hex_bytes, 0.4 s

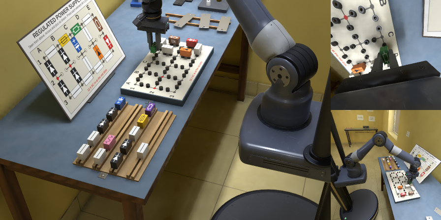R -76 849 1454, 0 100 0, -93 0 37, 19. Base. Camera 909, -3 62 78, 100 4 0

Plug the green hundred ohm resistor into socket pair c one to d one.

8117F183E800800800E97800800800
